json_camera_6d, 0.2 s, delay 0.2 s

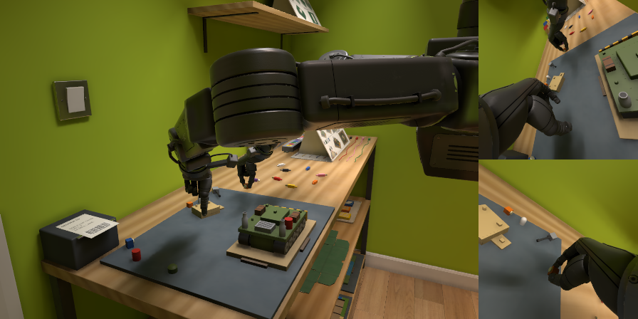R 23 75 1035, 2 96 28, -66 -20 72, 3, tips 12 27 104, 14 48 105, 6 37 57, -8 34 51, -18 33 46. L -78 106 772, 2 96 27, 4 27 -96, 26, tips 12 -13 105, 12 -66 105, 6 -37 62, -9 -34 55, -18 -33 50. Base. Camera 411, -2 -96 -27
{"right": {"position": [0.023, 0.075, 1.035], "rotation": [-0.747, 0.197, -0.634, -0.664, -0.195, 0.722], "gripper": 0.003, "thumb": [0.012, 0.027, 0.104], "index": [0.014, 0.048, 0.105], "middle": [0.006, 0.037, 0.057], "ring": [-0.008, 0.034, 0.051], "little": [-0.018, 0.033, 0.046]}, "left": {"position": [-0.078, 0.106, 0.772], "rotation": [0.999, -0.031, 0.032, 0.039, 0.268, -0.962], "gripper": 0.026, "thumb": [0.012, -0.013, 0.105], "index": [0.012, -0.066, 0.105], "middle": [0.006, -0.037, 0.062], "ring": [-0.009, -0.034, 0.055], "little": [-0.018, -0.033, 0.050]}, "base": [0.000, 0.000, 0.000]}

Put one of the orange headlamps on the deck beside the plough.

{"right": {"position": [0.051, 0.056, 0.977], "rotation": [-0.058, 0.274, -0.960, -0.998, 0.004, 0.061], "gripper": 0.000, "thumb": [0.015, 0.042, 0.099], "index": [0.016, 0.034, 0.099], "middle": [0.006, 0.037, 0.054], "ring": [-0.008, 0.034, 0.049], "little": [-0.017, 0.034, 0.044]}, "left": {"position": [-0.190, 0.148, 0.731], "rotation": [0.903, -0.134, 0.408, 0.429, 0.237, -0.872], "gripper": 0.026, "thumb": [0.012, -0.013, 0.105], "index": [0.012, -0.066, 0.105], "middle": [0.006, -0.037, 0.061], "ring": [-0.009, -0.034, 0.055], "little": [-0.018, -0.033, 0.050]}, "base": [0.000, 0.000, 0.000]}
